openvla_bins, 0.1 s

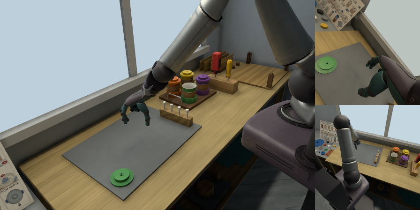R -80 62 879, 6 87 50, -95 -11 29, 72, tips 15 3 125, 23 90 125, 6 90 125, -10 41 66, -22 39 60. Base. Camera 645, -5 -87 -49

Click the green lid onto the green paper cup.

121 142 116 127 122 125 191 128 128 128 128 128 128 128 128 128 128 128 128 128 128 128 128 128 128
